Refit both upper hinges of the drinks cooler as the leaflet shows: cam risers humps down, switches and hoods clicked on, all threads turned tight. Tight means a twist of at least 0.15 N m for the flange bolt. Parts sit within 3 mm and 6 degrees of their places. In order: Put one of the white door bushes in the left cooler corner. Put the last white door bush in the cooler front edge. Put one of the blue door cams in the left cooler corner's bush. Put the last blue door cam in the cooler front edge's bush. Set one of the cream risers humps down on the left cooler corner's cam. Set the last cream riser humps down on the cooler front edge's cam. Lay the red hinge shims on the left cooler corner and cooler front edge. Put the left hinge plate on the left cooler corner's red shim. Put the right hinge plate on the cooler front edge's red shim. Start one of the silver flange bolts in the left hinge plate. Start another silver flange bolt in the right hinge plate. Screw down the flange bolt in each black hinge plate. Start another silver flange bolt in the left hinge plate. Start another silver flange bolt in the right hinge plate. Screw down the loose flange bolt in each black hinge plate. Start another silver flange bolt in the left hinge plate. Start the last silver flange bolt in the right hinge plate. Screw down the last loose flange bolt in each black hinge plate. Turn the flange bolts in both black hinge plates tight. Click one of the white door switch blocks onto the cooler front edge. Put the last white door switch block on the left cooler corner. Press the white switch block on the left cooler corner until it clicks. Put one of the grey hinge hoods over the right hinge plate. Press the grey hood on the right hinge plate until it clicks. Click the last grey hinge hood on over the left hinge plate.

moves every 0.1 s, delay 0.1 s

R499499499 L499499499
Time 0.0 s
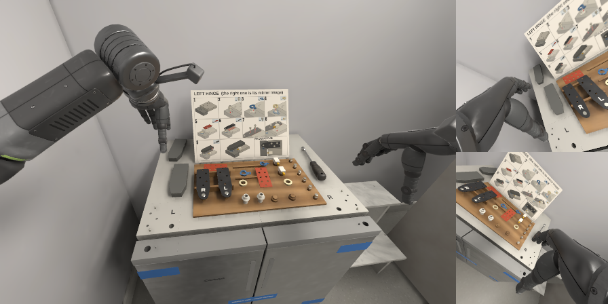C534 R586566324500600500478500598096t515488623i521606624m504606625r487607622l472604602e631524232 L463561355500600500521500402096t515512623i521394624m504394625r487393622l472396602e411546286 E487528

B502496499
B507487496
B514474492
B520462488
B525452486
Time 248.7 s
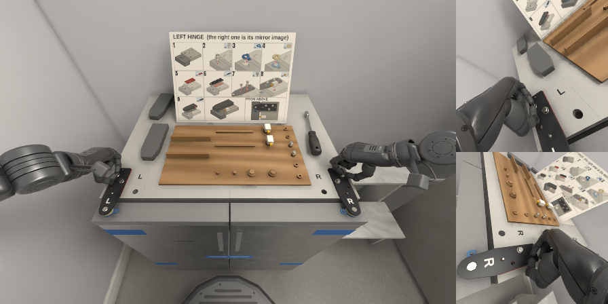C548 R588616327495600503425494566000t517535606i519556608m507544569r490541561l479540555e639554242 L419616327501600506497506400000t518465606i519445608m507456566r490458558l479460553e366553243 E500543

R500500499500509500500 L500500500500510500500t501486493r500500501
R500500499500513500500t503514492i503486491m500500499l500501499 L500500500500514500500t501485492i503515490l500500501
R500500499500515500500 L500500500500516500500m500500501
R500500499500515500500t503516491i503485490r500501499 L500501500500517500500t501484491i503516489
R500500499500515500500 L500501500500517500500
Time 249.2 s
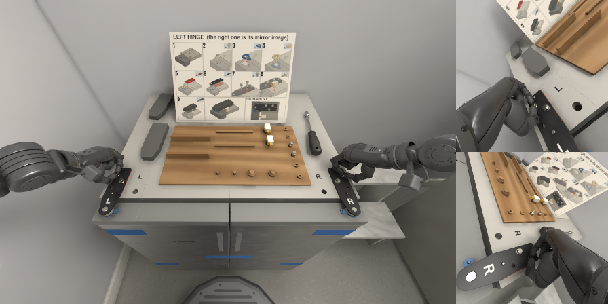C548 R588616327496600504438495578000t517535606i519556608m507544567r490541560l478541554e639554239 L419616328501600505477505403000t518465606i519445609m507456566r490458559l479460554e365553240 E500543

R500500499500515500500t503517490i503484489m500500499 L500500500500517500500
R499500499500515500500 L500500500500516500500t501483490i503517488
R499500499500516500500t504518489i503483488l501500499 L500500500501516500500t502482489i504518487m500500499
R499500499500515500500 L500501500501516500500
R500500499500515500500t504519488i503482487r500500499 L500501500500517500500
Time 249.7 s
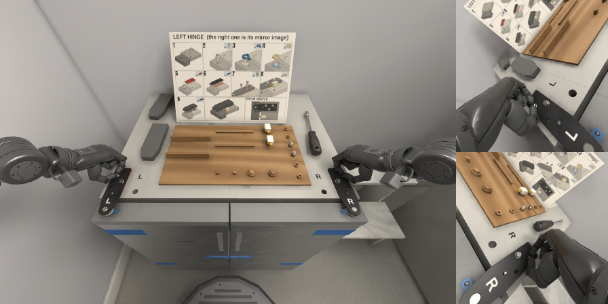C548 R588616327498600505460494592000t516536606i519556608m507544566r490542559l479541554e639554237 L419616328503600505451506413000t518465606i519445609m507456566r490458559l479460554e365553240 E500543

R500500499500515500500 L500500500500517500500t501481488i504519485r500500499l500500499
R500500499500516500500t505520487i504481486m500501499l500500499 L500500500500517500500t501480488i505520485m500500499
R499500499500515500500 L500501500500516500500t501480487
R500500499500515500500t505521486i504480485r499500499 L500501500500516500500t501479487i505521484e501496510
R500500499500515500500 L500500500500516500500t501479486l500499500
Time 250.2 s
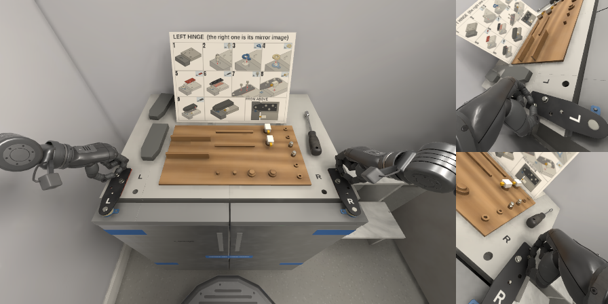C548 R588616327499600506483494598000t516536606i519556608m507544566r490542559l479541553e639554238 L420616328504600504430506429000t519465606i519445609m507456565r490458558l478460553e366553242 E500543

R499500499500515500500 L500500500500517500500
R499500499500515500500t506522485i505479484m500500499r500501499 L500500500500517500500t501478485i505522482r499500499l500499499
R499500499500512500500 L500500500500513500500
R499500499500507500500t506523484i505478483l500501499 L500500500501507500500t501476484i506523481m500499499
hold
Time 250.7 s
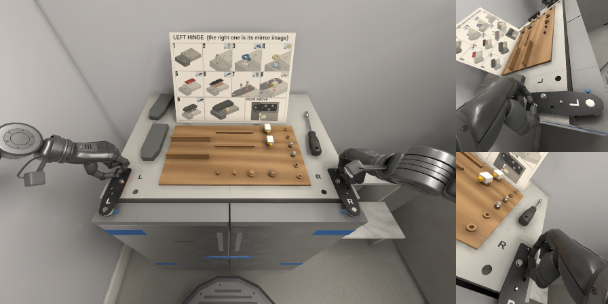C548 R588616327501600506507494600000t516536606i519556608m507545565r490542558l478541553e639554241 L420616328505600502414506450000t519465607i519445609m507456565r490458558l478458552e367552247 E500543

Rt506524482i505477481m500500499r500500499 L499500500500501500500t501476483i506523480r500499499
hold
Rt507525481i506476480 Lt501475482i506524479
R499500500500502500500 L500501500500501500500
R499500500500511500500e499498510 L500501500500510500500t501474480i506525477m500500499
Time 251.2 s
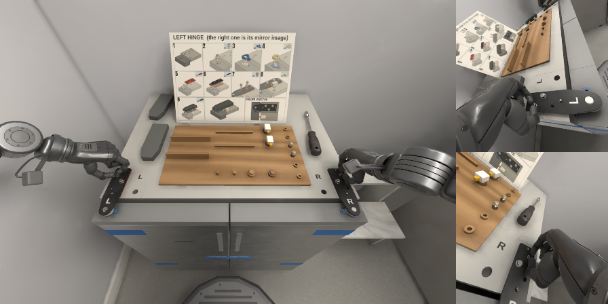C548 R588616327501600506509494599000t516536606i519556608m507545564r490542557l478542552e639554242 L420616328505600502413506452000t519465607i519445609m507455564r490457557l478458552e367552248 E500543

R499500499500519500500t506526480i506475479m500500499r500501499l500500499 L500501500500520500500
R499500500500515500500 L500501500500526500500e506497521
R499500500500507500500 L500501500500525500500
L500501500500517500500
hold
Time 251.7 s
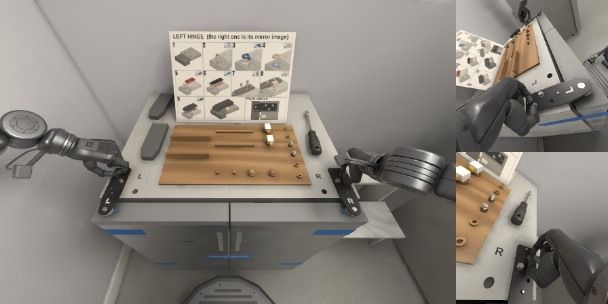C548 R588616326502600506527494596000t516536606i519556609m507545563r490543556l478542551e638553246 L420616328506600501402506479000t520465607i519445609m507455563r490457557l478458552e369551255 E500543

hold
hold
Rt504515491i503485491 L499500500t499485491i503515490
R499499500t500499500i500499500 L499499500t501500500i500501500
R499498500499500500500i500501500 L499498500t500501500i500499500
R499496500t500498500i500502500 L499496500i500499500
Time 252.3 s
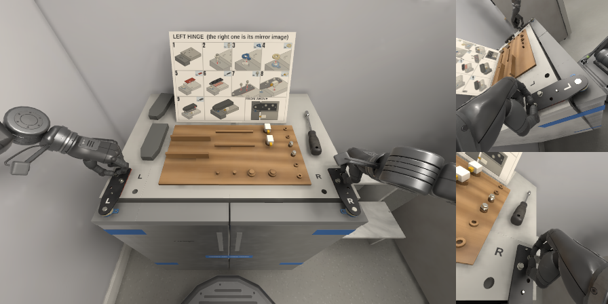C548 R588616326502600506528494596000t516536606i519556609m507545563r490543556l478542551e638553246 L420616328506600500401506486000t520465607i519445609m507455563r490457557l478458552e369551256 E500543

R499492500500498500500t500497500i500503500 L499491500t500501500
R500488499500494500500t500496500i500504500 L501485500t500502500i500498500
R501487499499484500500t501497500i499505499m500499505r500498503l501499504 L509480500500501500500t500507500i499492499m500501503r500500502l500500502
R501488499499474500500m500498507r500499503l500499503 L519479503t499505500m500501506r500502503l501502503
R501490500499468501500m500499509r500498507l501498506 L535484507500501500500t498503500r500501503l500501503
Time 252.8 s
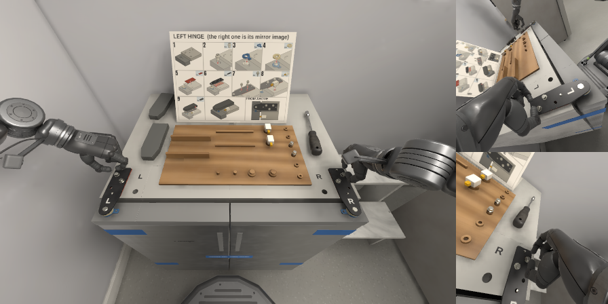C548 R588611326501600504507496600006t516532606i518562608m507543567r490542558l478541553e639553241 L423608328506600500401506487009t520470607i518438608m507456566r490458559l478459553e370550257 E500543

R501490501499467501500t501500500r500499504l500500503 L548490510500501499500m500500506r500503504l501502505e511491525
R501490501499467500500m500501504l500500503 L555496511500502499500t499499500m500500505r500502504
R501490501499467500500r500500502l500500502 L556498511m500500504l501501504
R500490500499467499500i500499500 L556500511500501500500m499500503r500500502
R500490500499467499500m499500501r500500502 L556499511501501499500r500500502e525494537
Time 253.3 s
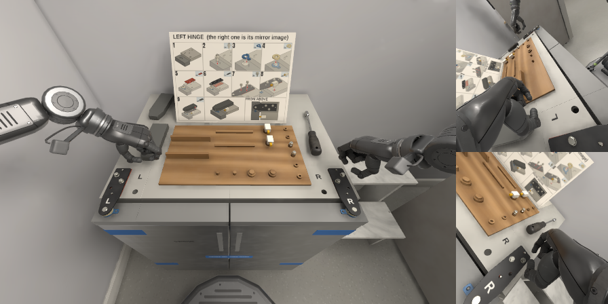C548 R588607326499600502458498591006t517532606i518563608m507544573r490541563l478540557e639553237 L446606333506600500401506489009t518470607i518436608m507456573r490461564l479461559e375547269 E500543

R499490499499466499500r500500502l501500501 L557499511501501499500i500501500e528494537
R499490499499467500500 L556499511500501499500r500499502e530494535
R499488499499467499500 L556499511500502499500e534495535
R499490499499470499500r500499501l500499501 L555499511e536496533
R499493499500480499500 L555499511e538497531
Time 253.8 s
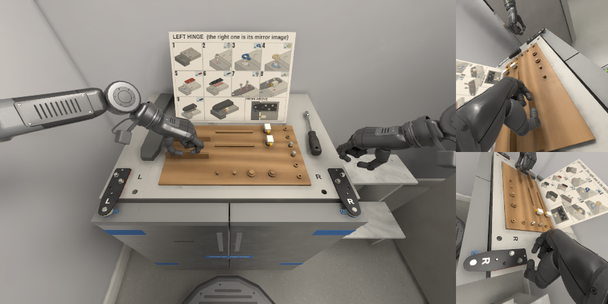C548 R588602326500600500415500553006t517532606i518562608m506543574r490541565l479540559e638552243 L475606339507600499401507491009t518470607i518436608m506456574r490460566l479461559e390544287 E500543

L555499511501501499500e540499529
R499498498500498500500 L555499510e543498527
L555499510501501499500e546500525
L555498511501501499500e548500522
L555499511501502499500
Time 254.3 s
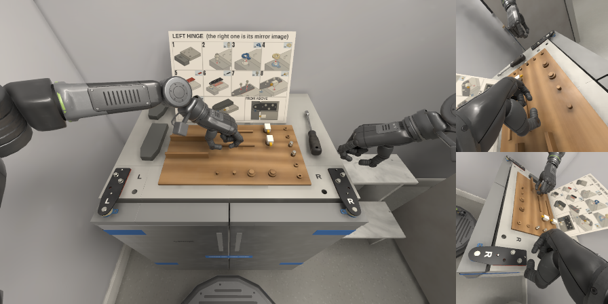C548 R588601326500600500409500542006t517532606i518562608m506543574r490540566l478539560e637551246 L507606345508600500401508493009t518470607i518436608m506456574r490460566l479461559e416543304 E500543

L554499511
L555499511
L555499511500501500500e558507510
L555499510500502499500e560508506
L553499510e560511502
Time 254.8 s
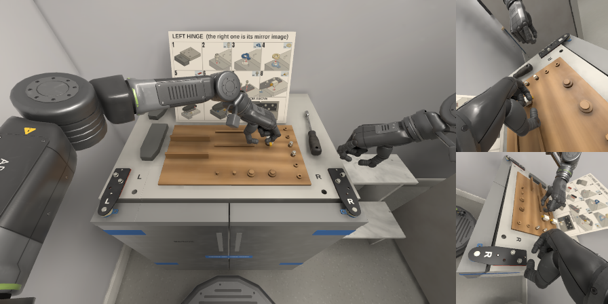C549 R588601326500600499409500542006t517532606i518562608m506543574r490540566l478539560e637551246 L535606351508600499400508496009t518470607i518436608m506456574r490460566l479461559e444547310 E500543

L549500509501501499500e556518497
L541501508e551522494
L530503506e543520493
L518506504501500500500
L508508501
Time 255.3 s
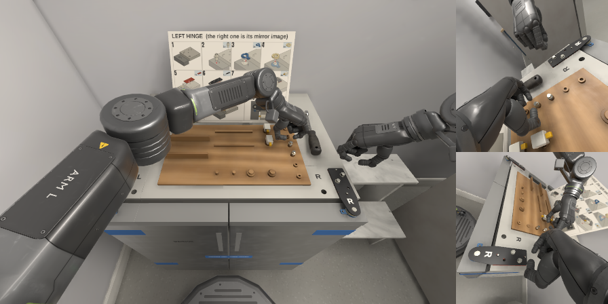C549 R588601326500600499409500542006t517532606i518562608m506543574r490540566l478539560e637551246 L553607354509600499400509497009t518470607i518436608m506456574r490460566l479461559e464554308 E500543

L502505500
hold
L499499499
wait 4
R498498499
L498498499
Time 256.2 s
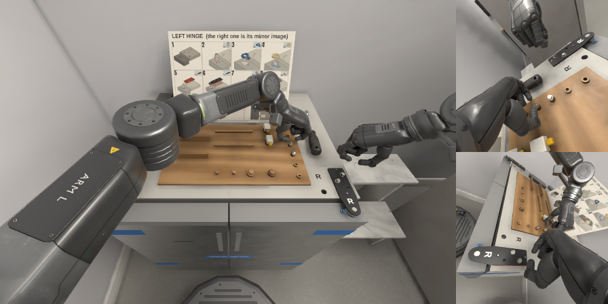C549 R588601326500600499409500542006t517532606i518562608m506543574r490540566l478539560e637551246 L554610355508600500400508498009t518470607i518436608m506456574r490460566l479461559e468556307 E500543

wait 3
R499499499 L499499498
L500499498500501499500
L500500498500502499500
L500501498
L500502499
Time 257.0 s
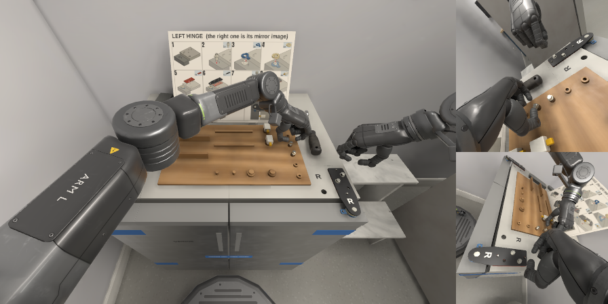C549 R587601326500600499409500542006t517532606i518562608m506543574r490540566l478539560e637551246 L555610355509600499400509499009t518470607i518436608m506456574r490460566l479461559e468557307 E500543

L500502499
L499503499
L499503498
L499503498
L499503499
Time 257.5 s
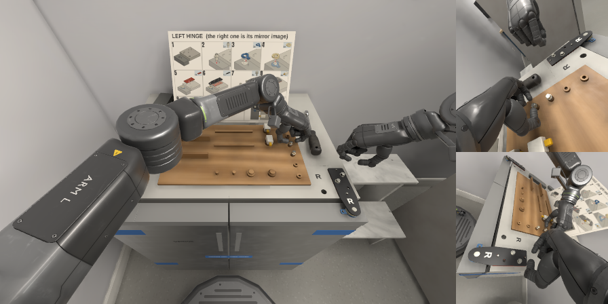C549 R587601326500600499409500542006t517532606i518562608m506543574r490540566l478539560e637551246 L555612355509600500400509499009t518470607i518436608m506456574r490460566l479461559e468558306 E500543

L499503499
hold
hold
Lt499497500i500503500
Lt500495500i501506500
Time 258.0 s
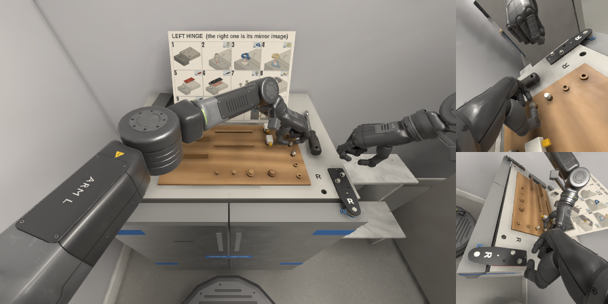C549 R587601326500600499409500542006t517532606i518562608m506543574r490540566l478539560e637551246 L555613355509600499400509499008t518469607i518437608m506456574r490460566l479461559e469559306 E500543

hold
Li501506499
Li501506499
Lt500503499i500501499
Lt500499497i500504497m500500499r500500499l500500499
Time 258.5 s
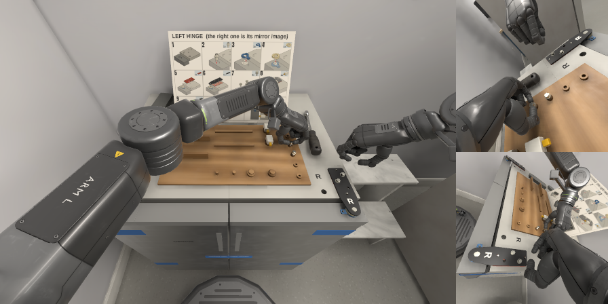C549 R587601326500600499409500542006t517532606i518562608m506543574r490540566l478539560e637551246 L555613355509600500400509499002t518467607i519443609m506456574r490460566l479461559e469559306 E500543

Lt501494496i501506496m501500497r500500497l501500497
Lt501492496i502508495
Lm500500497r500500497
Lt500492496i501510495m500500497r500500497l501500497
Lm500500497
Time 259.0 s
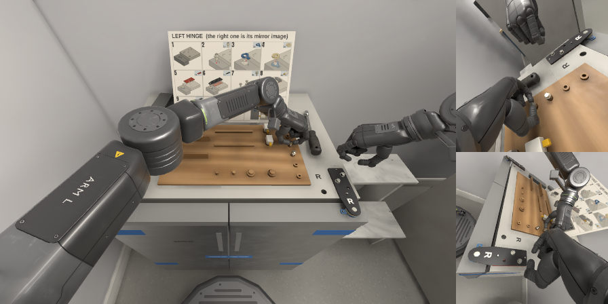C549 R587601326500600499409500542006t517532606i518562608m506543574r490540566l478539560e637551246 L555613355509600500400509499001t518466606i520443608m506456570r490460562l479461556e469559306 E500543

Lm500500497r500500497
Lm500500497r500500497l500500498
L498496499
L498492499m500500497r500499497l500499498
R496499501500499500500t500498500i500502500 L499487499
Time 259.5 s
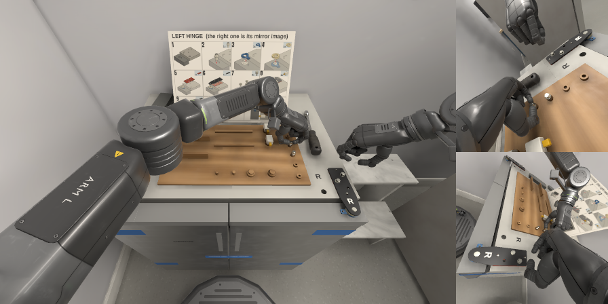C549 R587601326500600499409500542006t517532606i518562608m506543574r490540566l478539560e637551246 L555613355509600500400509499001t518466606i518443608m507456566r490460559l479461553e469559306 E500543

R490500504500497500500e498496509 L499483499
R483501508501494501500i500501500e496495515 L494482497500495500500i502510494m500499498r500499499l500499499
R478501511501491502500 L484483495500487500500e464486508
R473502513501489502500 L474486492500480500500e449485509
R466503517501487502500 L465489489500475500500r499499499l500499499e444478506
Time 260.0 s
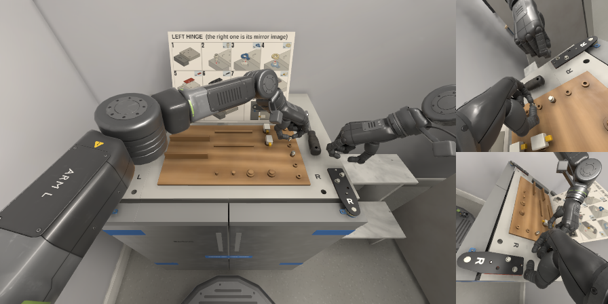C548 R581602330498600500406498534008t517530606i518564608m506543574r490540566l478539560e635550252 L551606354509600501401509488002t518466606i518443608m507455563r490459557l479459551e461554308 E500543

R462504519501485502500 L460494486500472500500
R461505520501485503500 L457497484500471500500
R463505519501485503500 L457499483499472500500e462468493
R466506517500486503500 L457499483499471500500e462487493
R470506515500488502500 L454500484499468500500e462499493
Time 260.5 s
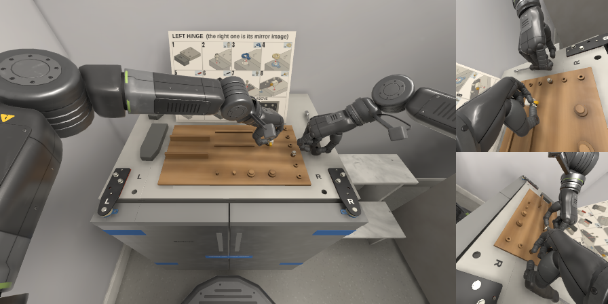C549 R563605340494600500401494509008t517530606i518564608m506543574r490540566l478539560e627550271 L531604348507600505417509444002t518466606i518443608m507455563r490458556l478458551e437538308 E500543

R475508512500491502500 L450498484500465500500
R484509508501495501500 L448498483500464500500
R492509503 L448498483500464500500
L448499483500463500500e478496492
L447499484499463501500e484496493
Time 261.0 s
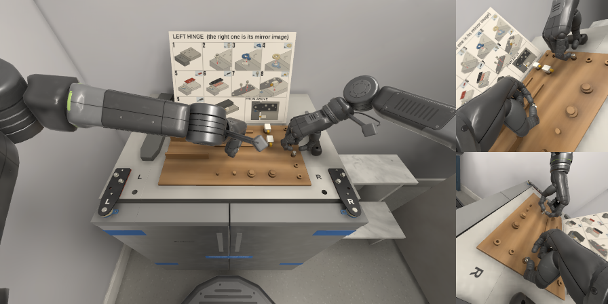C549 R554609344492600499400492498008t517530606i518564608m506543574r490540566l478539560e619553282 L506603340504600509463510407002t518466606i518443608m507455563r490458556l478458551e420537304 E500543

R499499499 L447500484499464501500e485495493
L447500484499464501500
L446500484499463501500
L447500484499464501500e489495493
L447500483499464501500e488493492
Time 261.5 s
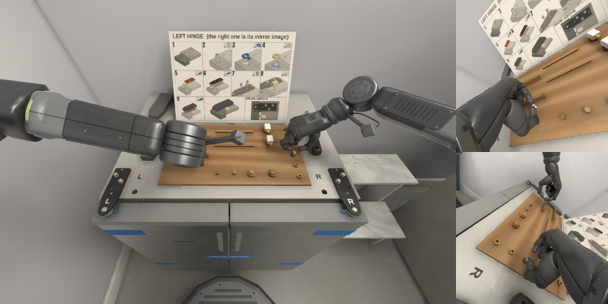C549 R554610344492600499400492498008t517530606i518564608m506543574r490540566l478539560e619554282 L480603333499600509525509404002t518466606i518443608m507455563r490458556l478458551e411536300 E500543

L447499483499464501500e488497492
L447501483499464501500e484499491
L447500484498464501500e485493489
L447498485499463501500e483492487
L447500483499463501500e484491485
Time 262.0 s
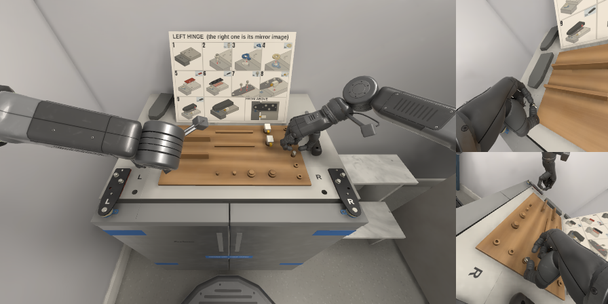C549 R554609344492600499400492498008t517530606i518564608m506543574r490540566l478539560e619553282 L451603324494600506580508440002t518466606i518443608m507455563r490458556l478458551e401532293 E500543

L447499484499464501500e482492483
L447500484498464501500e478497481
L447503484498464501500t500492497i502511493r500499500
L451506486499466501500
L462512488500471500500
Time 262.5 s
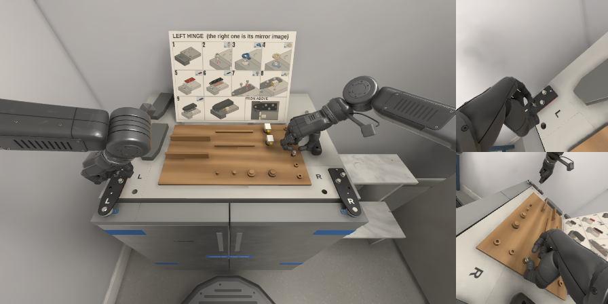C549 R554609344492600499400492498008t517530606i518564608m506543574r490540566l478539560e619553282 L427604317491600501599509492002t518466606i518444608m507455563r490458556l478458551e392532285 E500543

L476517492500479500500t500493497i502509494
L489517496499489501500t500497498i502506496m500500501l500500501
L497514498499496501500t499498499i501505497m500500503r500501502l501501502
L500507499m500501504r500501503l501501503
L500502499
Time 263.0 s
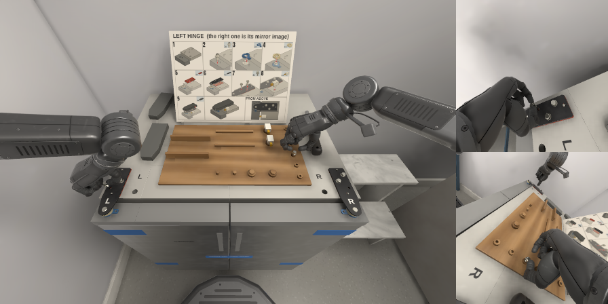C549 R554609344492600499400492498008t517530606i518564608m506543574r490540566l478539560e619553282 L418612314491600498598509517002t518466607i519444608m507455565r490458557l478459552e387538282 E500543

Lm500501503r500501503l500501503
hold
hold
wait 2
R501499500 L501499499
hold
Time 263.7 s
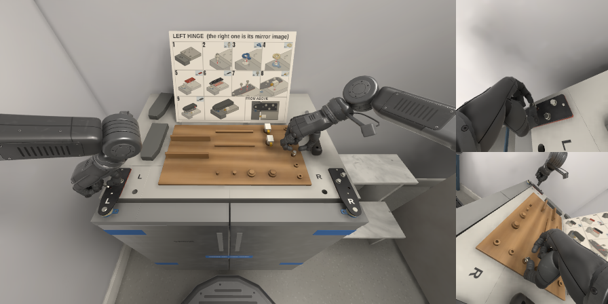C549 R554609344492600499400492498008t517530606i518564608m506543574r490540566l478539560e619553282 L418612314491600498598509517001t517466607i519444608m507457568r490459561l478460555e387538282 E500543

hold
hold
L500499499500500499500
R500501499500502500500 L501500500500500496500
R500503499500503501500 L501500500500500494500
R500505499 L500501500499500494500
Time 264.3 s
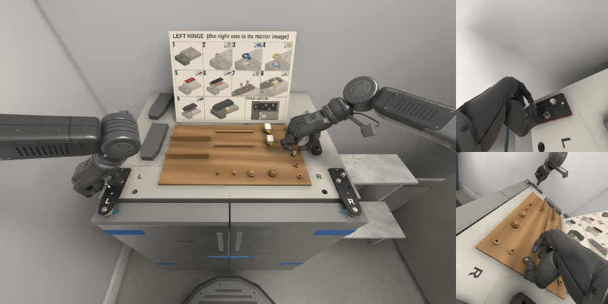C549 R554610345492600500400492500008t517530606i518564608m506543574r490540566l478539560e619554282 L419612315494600498598506517001t517466607i519444608m507457568r490459561l478460555e386538282 E500543

R500504499 L500502500499500496500
R500503499 L500503500
R500503499 L500504499e502500502
R500504499 L500505499e502498502
R500503499 L500504499
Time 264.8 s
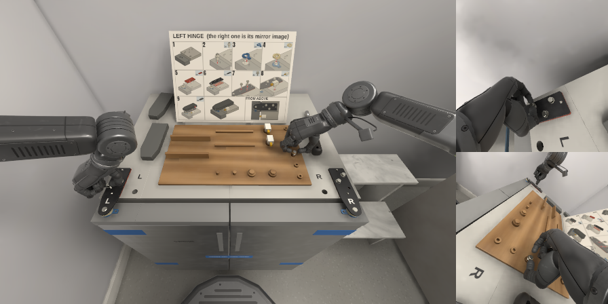C549 R555613345491600499400491501008t517530606i518564608m506543574r490540566l478539560e620555282 L419615315499600497599502517001t517466607i519444608m507457568r490459561l478460555e385539281 E500543

L500502499
R500500499
Rt500501500i500499500 Lt500496498i501506496
Rt500505500i500495500
Lt501495497i502508495m500499498r500499498l501499499
Ri500495500
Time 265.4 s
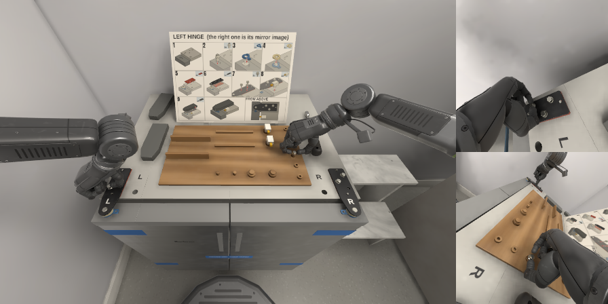C548 R555614345491600500400491501003t517533606i518560608m506543574r490540566l478539560e619556282 L419616315499600497599502517002t517466607i519444608m507456568r490459561l478460555e385539281 E500543

Rt500502500i501495500 Lt501494497m500499498r500499498l500499498
Rt500497500i501495500 Lt500493497i501509494m500500498r500499498
Rt500497500i500499500
Rt501502498i501497498m500500499r500500499l501500499 Lt501492496i502510493m500500498r500499498l500500498
Rt501505498i501496497m501500497r500500497l501500498
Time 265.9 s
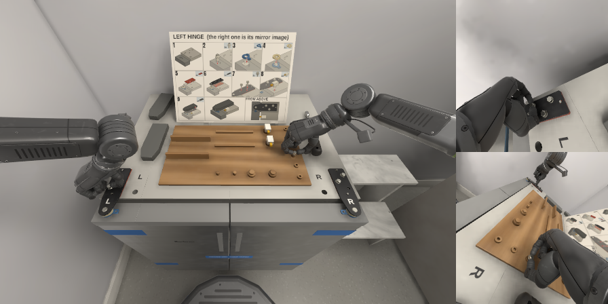C548 R555614345491600500400491501003t517532606i519557608m506543574r490540566l478539560e619555282 L419616315499600497599502517002t517466607i518444608m507456565r490457558l478459553e385539281 E500543

Rt501506498i501495497l501500497
Rt500506497i500493496m500500497r500500497
Rt501507497i501493496m500500497r500500497l500500497 Li499510494m500499499r500500499l500499499
Ri501492496m500500497r500500497
Rm500500497r500500497l500501498
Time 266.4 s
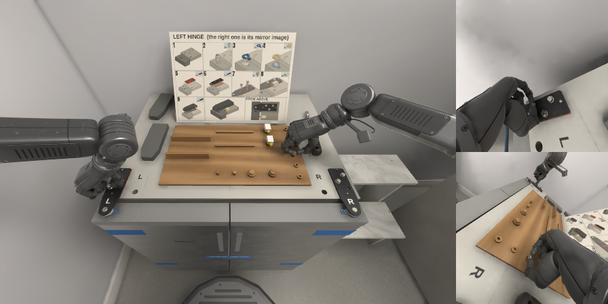C548 R555614345491600500400491501001t518534606i519557608m506543569r490540562l479539556e619556282 L419616315499600497599502517002t517466607i520444608m507455564r490457556l478458551e385539281 E500543

R500498499
R500494499m500500497r500501498l500501498
R500489499
R500485499
R501483498500498500500t500507496m500501499r499501499l500501499e500491500
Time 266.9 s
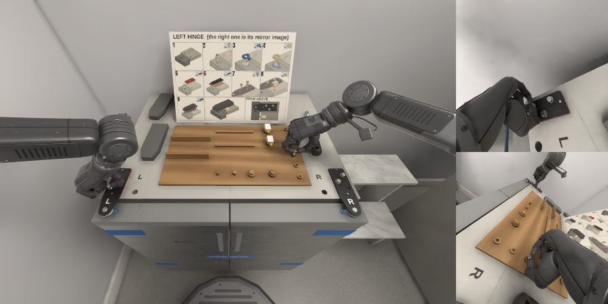C548 R554610345491600500400491501001t518534606i518556608m507543565r490541559l479540553e620554281 L419616315499600497599502517002t518466607i519444608m507455563r490457556l478458551e385539281 E500543

R505482495500491500500e499491501
R510483490500485500500
R515488485500481500500
R519493483500480500500
R520497481500480500500t501508496i502491495r500501499
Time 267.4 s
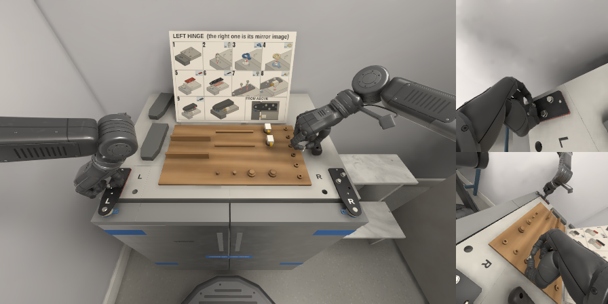C549 R560604340491600498403491476001t518534606i518556609m507544564r490541558l478541552e620552281 L419615315499600497599502517002t518466607i519444608m507455563r490457556l478458551e385539281 E500543

R520499481500480500500
R519499481500481500500t501509496i502490494m500500499l500501499
R520499481500481499500e502497498
R520499480499480499500e502496497
R519498481499480500500m500501499r500501499e501497499
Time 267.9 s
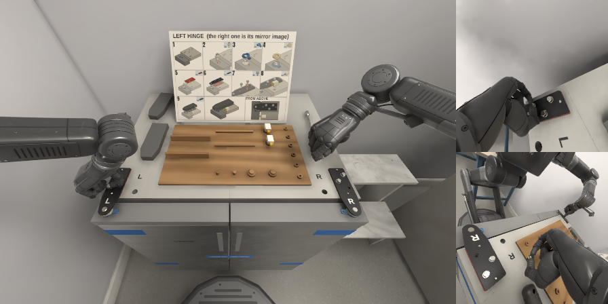C549 R569603331493600496415491448001t518534606i518556609m507544564r490542557l478542552e621552280 L419615315499600497599502517002t518466607i519444608m507455563r490457556l478458551e385539281 E500543

R519499481499480500500
R519500481500481500500
R519500481500481499500
R520502481500481499500
R519504481500480500500
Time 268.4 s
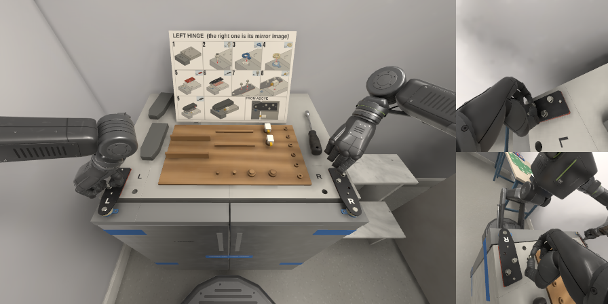C549 R580604321495600493440491420002t518534607i518556609m507545563r490543556l478542551e623551277 L419615315499600497599502517002t518466607i519444608m507455563r490457556l478458551e385539281 E500543

R518507482500480500500
R515511485500481500500
R511515488500484499500e500502500
R505516493499490499500e498502502
R501512498500496500500
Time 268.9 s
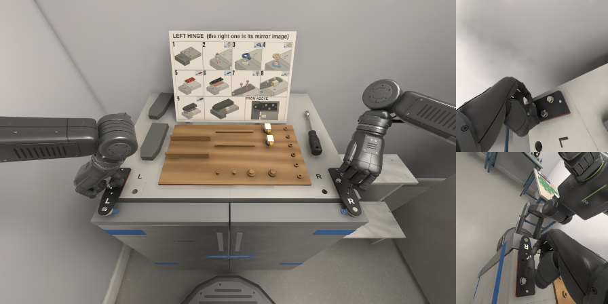C549 R586609314497600492464491407002t518534607i518556609m507545563r490543556l478542551e625553275 L419615315499600497599502517002t518466607i519444608m507455563r490457556l478458551e385539281 E500543

R500507499
hold
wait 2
R500499500
R500501500502500502500
R500503499503500503500
